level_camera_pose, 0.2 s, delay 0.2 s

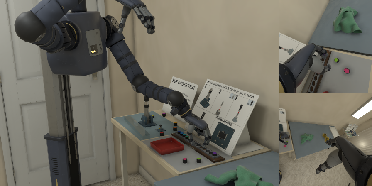R -17 101 1239, 0 100 0, 92 0 -39, 96, tips 15 -12 123, 21 106 124, 4 106 125, -13 107 122, -28 104 102. L 234 626 1473, 0 100 0, -94 0 33, 32, tips 15 -24 124, 24 -71 126, 6 -70 125, -10 -40 66, -22 -39 59. Base. Camera 705, -1 25 97, 100 4 0
R496525560500600500592500461096t500500500i500500500m500500500r500500500l500500500 L558656618500600500406500533032t500500500i500500500m500500500r500500500l500500500 B500500500

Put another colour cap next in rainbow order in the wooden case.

L558665613500600500404500528032m500499500l500500499
